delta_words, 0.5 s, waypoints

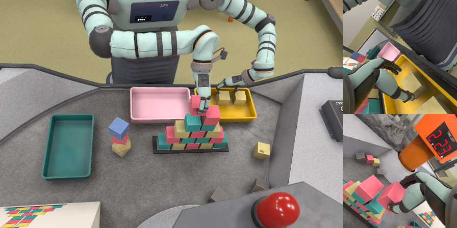R 187 723 507, 0 100 -1, 9 -1 -100, 45, tips 13 10 104, 18 67 105, 3 67 105. L 369 945 738, 0 100 0, 100 0 3, 62, tips 13 -2 105, 18 -77 106, 3 -76 105. Base. Camera 1031, 11 84 53, 99 -13 0

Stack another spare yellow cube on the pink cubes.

R right 2 down 51 near 1 ccw 1 tipleft 1 close 15t501516498i500492499m500495499 L down 33t500500500i500500500m500500500 B500500500
